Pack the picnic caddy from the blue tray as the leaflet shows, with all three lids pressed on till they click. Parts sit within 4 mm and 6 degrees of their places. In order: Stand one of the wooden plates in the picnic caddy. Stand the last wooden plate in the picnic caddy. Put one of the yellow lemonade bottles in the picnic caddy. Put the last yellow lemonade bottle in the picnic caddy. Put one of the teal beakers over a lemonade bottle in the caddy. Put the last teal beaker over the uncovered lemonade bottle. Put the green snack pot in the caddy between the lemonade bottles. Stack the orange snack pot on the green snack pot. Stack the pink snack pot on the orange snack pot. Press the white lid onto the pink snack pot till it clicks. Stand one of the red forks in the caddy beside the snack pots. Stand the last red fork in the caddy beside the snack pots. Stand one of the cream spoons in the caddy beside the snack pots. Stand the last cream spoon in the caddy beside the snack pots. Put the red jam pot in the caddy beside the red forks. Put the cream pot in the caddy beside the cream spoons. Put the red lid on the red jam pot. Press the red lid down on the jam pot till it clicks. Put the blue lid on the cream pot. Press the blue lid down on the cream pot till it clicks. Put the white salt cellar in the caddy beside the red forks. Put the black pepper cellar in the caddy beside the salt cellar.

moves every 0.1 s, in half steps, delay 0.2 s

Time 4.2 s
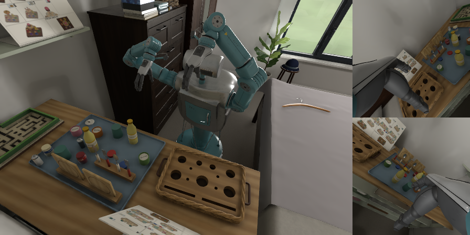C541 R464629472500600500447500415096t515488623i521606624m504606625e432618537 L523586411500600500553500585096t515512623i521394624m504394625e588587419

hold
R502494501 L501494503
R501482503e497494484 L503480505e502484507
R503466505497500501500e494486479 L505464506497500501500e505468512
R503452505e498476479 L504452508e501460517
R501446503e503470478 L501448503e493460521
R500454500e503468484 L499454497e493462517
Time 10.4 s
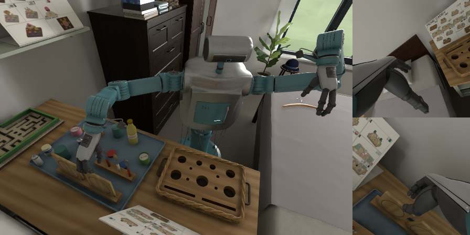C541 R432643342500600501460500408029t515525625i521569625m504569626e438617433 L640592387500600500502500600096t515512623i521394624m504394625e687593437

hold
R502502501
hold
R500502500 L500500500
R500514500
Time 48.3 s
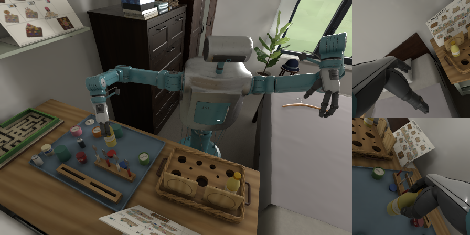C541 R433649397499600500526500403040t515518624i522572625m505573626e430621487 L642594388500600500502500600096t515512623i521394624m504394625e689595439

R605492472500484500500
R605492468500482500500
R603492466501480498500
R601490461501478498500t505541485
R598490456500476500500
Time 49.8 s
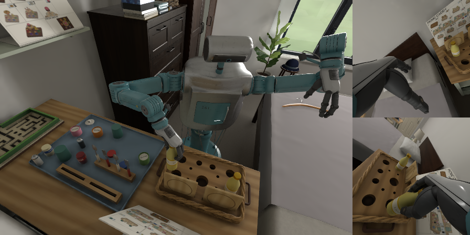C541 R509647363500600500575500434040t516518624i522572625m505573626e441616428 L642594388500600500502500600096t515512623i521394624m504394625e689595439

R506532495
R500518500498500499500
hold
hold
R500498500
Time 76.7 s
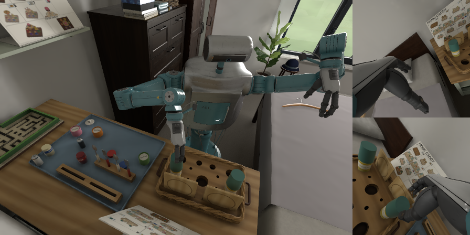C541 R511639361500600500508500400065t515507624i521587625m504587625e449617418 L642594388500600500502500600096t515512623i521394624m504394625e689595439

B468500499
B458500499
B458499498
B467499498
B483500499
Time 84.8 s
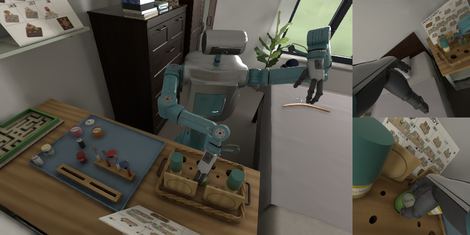C541 R541675354500600500435500424048t516516625i521579626m504579625e498625417 L642594409500600500503500600096t515512623i521394624m504394625e689595459

R500518500t500504499
Ri500497500
R500502500t500507499i500495500
Rt500510499i500493500m500498500
Rt500511499i499492499
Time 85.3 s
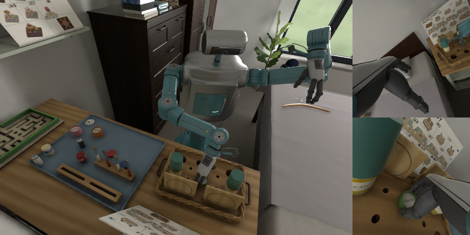C541 R541679353500600500435500424048t516516624i521578626m504579625e498628417 L642594409500600500503500600096t515512623i521394624m504394625e689595459

Rt500505500i500496500m500499500
R500500500t500499500i500501500m500500499
R500498500t500499500m500501500
Rt500498500i500502500m500502500
Rt500498500i500502500m500503500
R500500500t500497500i500503500m500503500
Rt500493500i500506500m500506500
hold
Rm500503500
hold
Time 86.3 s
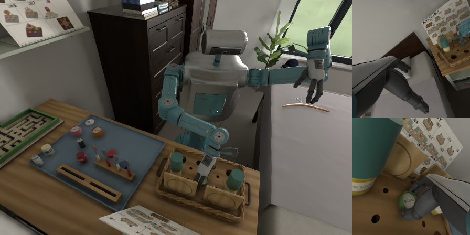C541 R541679353500600500435500424062t515508625i521585626m504586625e498627417 L642594409500600500503500600096t515512623i521394624m504394625e689595459

R500486500
R500460500
R500430500e499458497
R500408500
R498394499
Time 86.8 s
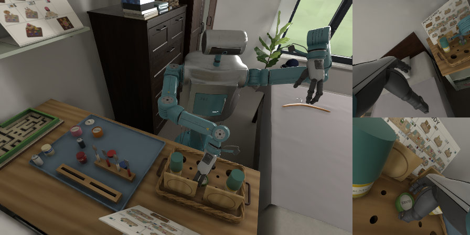C541 R541671353500600500435500424065t515507625i521586626m504587625e498623416 L642594408500600500503500600096t515512623i521394624m504394625e689595459

R497390501
R484394503t500498500i500502500m500502500
R461402504e476444509
R435420507
R413444510
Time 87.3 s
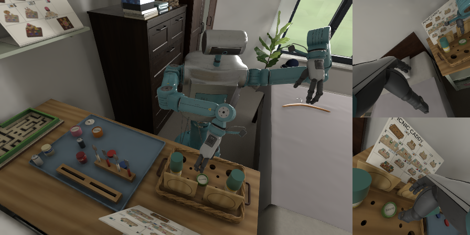C541 R537643354500600500435500424067t515506625i521588626m504588625e496608417 L642594409500600500503500600096t515512623i521394624m504394625e689595459

R398470512
R391492514
R390504516e410506532
R390512516
R391514518
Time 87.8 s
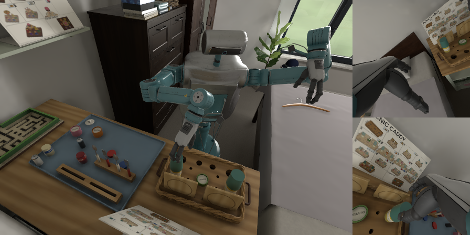C541 R510635357501600500435500424068t515505625i521588626m504589625e474606424 L642594408500600500503500600096t515512623i521394624m504394625e689595459

R394514523
R395514528
R394514529e429512559
R395516534e434510563
R397514539e439510567
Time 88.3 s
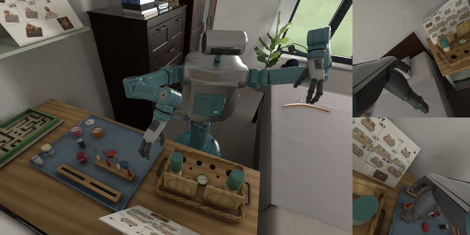C541 R481639363501600500435500424068t515505625i521588626m504589625e452611437 L642594409500600500503500600096t515512623i521394624m504394625e689595459

R400516544
R401514548
R402514551
R405516554
R408514559
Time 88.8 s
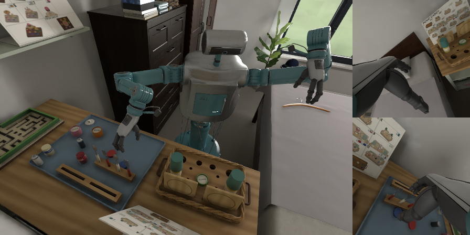C541 R454643375501600500435500424068t515505625i521588626m504589625e437615457 L642594409500600500503500600096t515512623i521394624m504394625e689595459

R411514564
R412514566
R415514570
R418514573
R421514576
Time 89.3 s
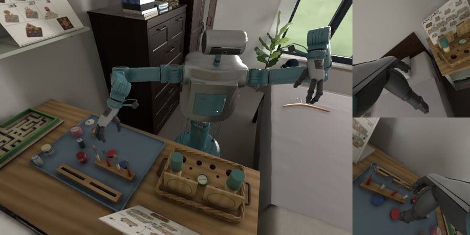C541 R430647392501600500435500424068t515505625i521588626m504589625e429618480 L642594409500600500503500600096t515512623i521394624m504394625e689595459

R423516578
R425518579e502512580
R427526578502500501500
R430536574
R437552568
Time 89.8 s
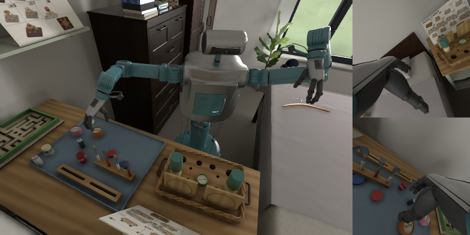C541 R409652413500600500435500424068t515505625i521588626m504589625e429620503 L642594409500600500502500600096t515512623i521394624m504394625e689595459

R448566559
R464570541
R480562523
R491544510
R497520501
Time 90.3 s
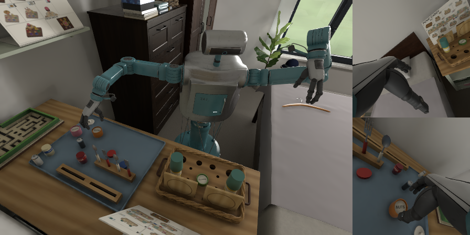C541 R397668426500600500435501424068t515505625i521588626m504589625e432621515 L642594409500600500503500600096t515512623i521394624m504394625e689595459

hold
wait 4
R501500498
hold
hold
hold
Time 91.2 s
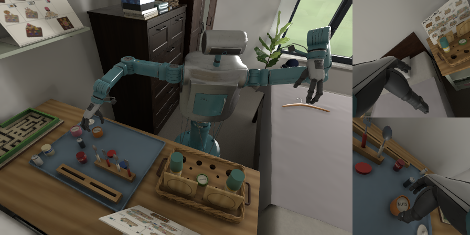C541 R396671426500600500435500424068t515505625i521588626m504589625e432621515 L642594409500600500503500600096t515512623i521394624m504394625e689595459

R499520502t500505500i500496500m500494500
R499540504t500511500i500490500m500489500e500508500
R497546501t500504500i500499500m500499500
R500538500t501515498i499492499m500496499
R502522501t500502500i500497500m500496500
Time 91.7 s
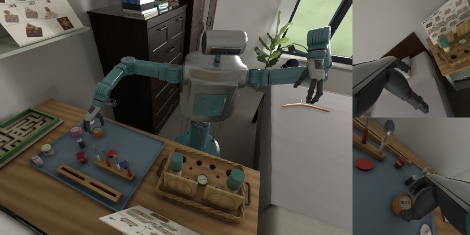C541 R396677426500600500435500424054t515512625i521582626m504581625e432622514 L642594409500600500503500600096t515512623i521394624m504394625e689595459

R500508500t500498500i500495500m500495500
Rt500508500i500494500m500498500
Rt501523496i500487498m500496499
R499498502t502531493i499483497m500494499
R500484500t502523495i499486498
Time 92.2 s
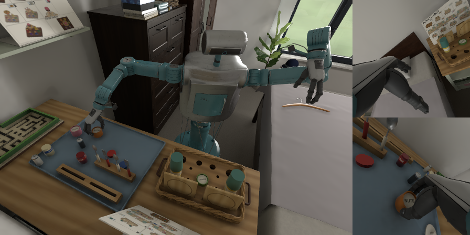C541 R396680426500600500435500424048t515516625i521578626m504580625e432622514 L642594409500600500503500600096t515512623i521394624m504394625e689595459

R503464497t502519496i499487498m500493499
R512442489t501513498i500490499m501494499
R520426477t501510499i500492499m501496499
R536426459t500507499i500494499m501497499
R549432444t500506499i499496499
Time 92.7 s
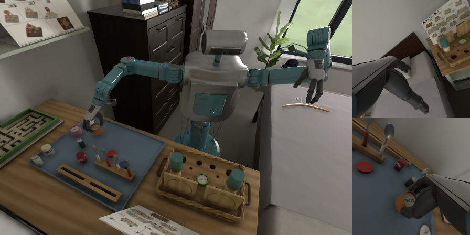C541 R399669424500600500435500424047t515517624i522579626m504580625e431621513 L642594409500600500502500600096t515512623i521394624m504394625e689595459

R561444433t500505500i499497500m500498500
R567454429t501506499
R570466426t501510499i500494500
R570472424i500493499m500497499
R574476425
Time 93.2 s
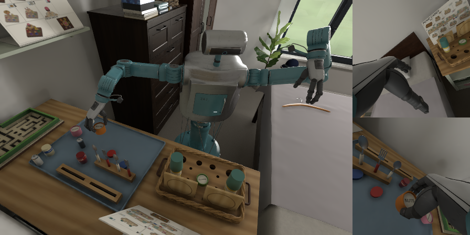C541 R415655407500600500435500424048t516516624i521579626m504580625e428619497 L642594409500600500502500600096t515512623i521394624m504394625e689595459

R575476427t500509499i499494499
R577476430t500508499i499495499
R581474431e515490414
R584474434e520484416
R584474439t501510499i500494500e527482416
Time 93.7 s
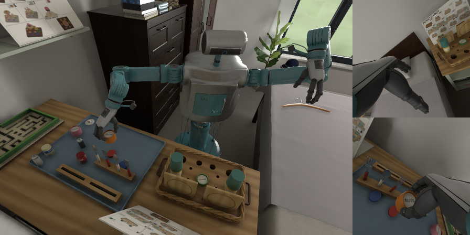C541 R436648387500600501435501424048t516516624i521579625m504580625e430618474 L642594409500600500503500600096t515512623i521394624m504394625e689595459

R588476442e533484416
R591476445e539486418
R592474449i499493499e544482422
R592474454e549480425
R595474457t500508499i499494499e554478429
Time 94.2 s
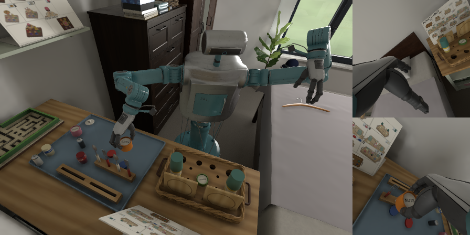C541 R460641372500600501435501424048t516517625i521579626m504580625e440613452 L642594409500600500502500600096t515512623i521394624m504394625e689595459

R597476459e560480431
R597476464e562478438
R599474466
R602474469
R603474474498500499500
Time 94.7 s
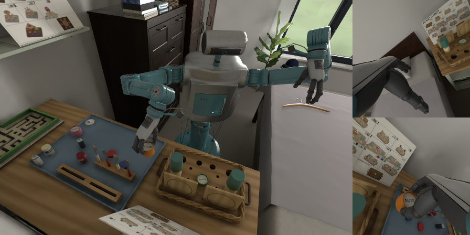C541 R486635362500600501435501424048t516516625i521579625m504580625e457607434 L642594408500600501502499600096t515512623i521394624m504394625e689595459

R603476478
R602478482e581476463
R604480485e586474468
R605482485e591480472
R607496488e591488476
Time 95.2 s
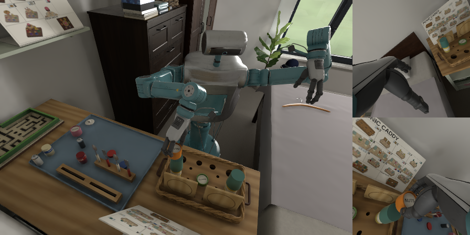C541 R514628356500600500435500424048t516516625i521579625m504580625e479602423 L642594409500600500503500600096t515512623i521394624m504394625e689595459

R603514486e589486484
R588542488e573500488
R570566491e552524487
R544590495e526546485
R520602498e502552488
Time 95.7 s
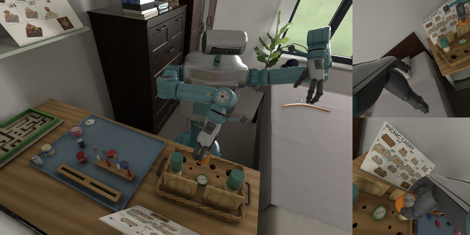C541 R539636353500600500435500424048t516516625i521579625m504580625e500601419 L642594409500600500502500600096t515512623i521394624m504394625e689595459

R506600500e490550493
R500592500
R500576500
R500556500
R499528502
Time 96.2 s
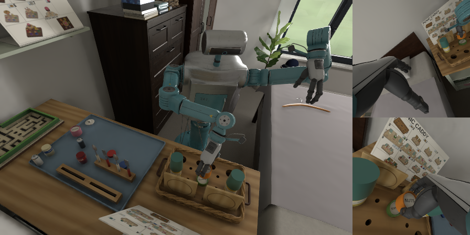C541 R542661353500600500435500424048t516516625i521579625m504580625e499615416 L642594408500600500503500600096t515512623i521394624m504394625e689595459

R498508499
R500500500
hold
hold
hold
R501502503491500508500
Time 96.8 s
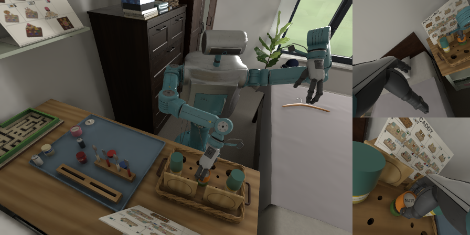C541 R542664353500600500435500424048t516516625i521579625m504580625e499617416 L642594409500600500503500600096t515512623i521394624m504394625e689595459

R504506508483500515500
R506510508480500517500
R506510506483500515500
R505510506491500510500
R503508503
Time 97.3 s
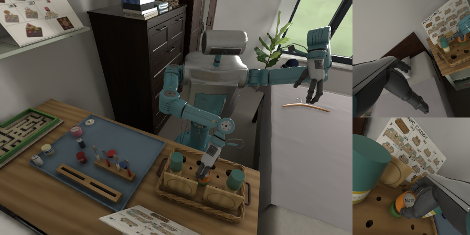C541 R542666354489599487436483425048t516516625i521579625m504580625e500618416 L642594409500600500503500600096t515512623i521394624m504394625e689595459

R503506505
R505502506503500499500
R500502500509500492500
R494502494517500486500
R490504491520500483500e489496501
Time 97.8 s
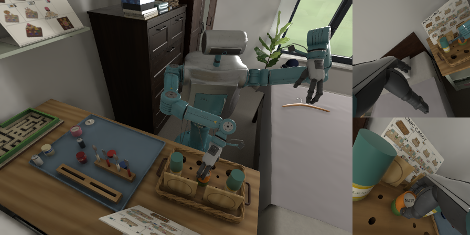C541 R543668355490599488436484425048t516516625i521579625m504580625e500619416 L642594409500600500503500600096t515512623i521394624m504394625e689595459

R492504491517500485500t499509499
R496504492509500490500
R497506495
hold
hold
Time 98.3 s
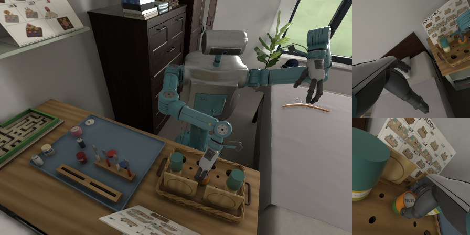C541 R542669353500600500435500424048t515516625i521579625m504580625e499619416 L642594409500600500503500600096t515512623i521394624m504394625e689595459

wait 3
R499502502
hold
hold
Rt501509499
hold
Rt501507499i500496500m500498500
R500500500t500502500i500499500m500499500
Rt500499500i500501500m500501500
R500498500t500499500i500501500m500501500
Rt500498500i500502500m500502500
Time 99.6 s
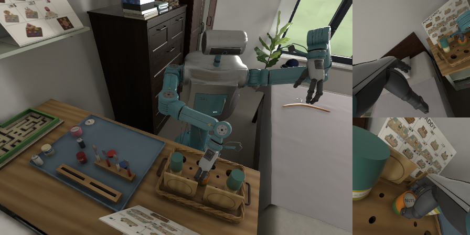C541 R542669354500600500435500424051t515515625i521580625m504581625e499619416 L642594409500600500503500600096t515512623i521394624m504394625e689595459

Rt500498500i500502500m500503500
Rt500493500i500505500m500506500
Rt500493500i500505500
Ri500504500m500502500
R500496500
R500474500
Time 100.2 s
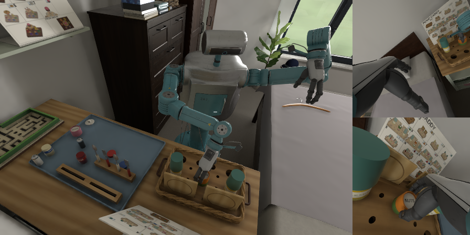C541 R542669354500600500435500424064t515508625i521586626m504587625e499619416 L642594409500600500503500600096t515512623i521394624m504394625e689595459

R500446500
R498418499
R496402501t501498500i500502500m500502500e503446505
R479398506e489440509
R459404510
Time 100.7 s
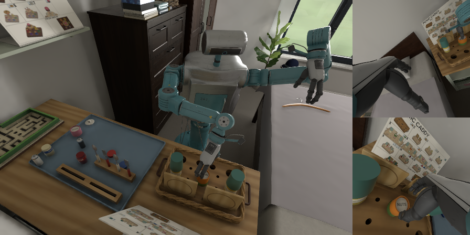C541 R541653354500600500435500424065t515507625i521587626m504587625e499611417 L642594409500600500503500600096t515512623i521394624m504394625e689595459

R434426517t500499500
R413450523
R398476524
R393494525
R395508528e403506541
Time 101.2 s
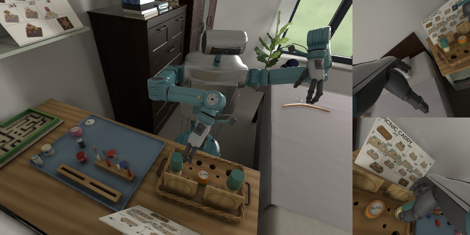C541 R522635358500600500435500424068t515505625i521588626m504588625e482603422 L642594408500600500503500600096t515512623i521394624m504394625e689595459

R394512529
R394514529
R396518530
R397518533
R397516534e429514566
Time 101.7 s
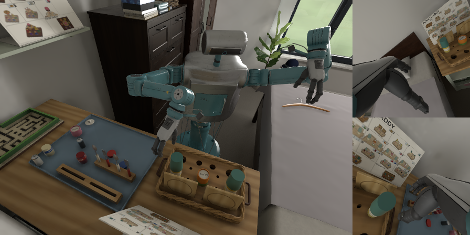C541 R494639366500600500435500424068t515505625i521588626m504588625e457607434 L642594409500600500503500600096t515512623i521394624m504394625e689595459

R396516536
R396516536
R398516537
R399516539
R399516541
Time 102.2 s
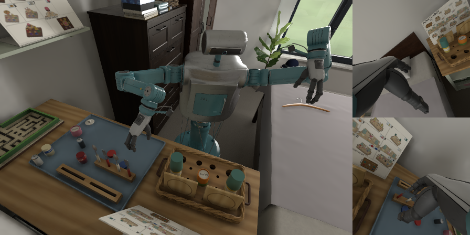C541 R466643375500600500435500424068t515505625i521588626m504588625e440612452 L642594408500600500503500600096t515512623i521394624m504394625e689595459

R399516541
R398514543
R399516546
R401516546
R403516547
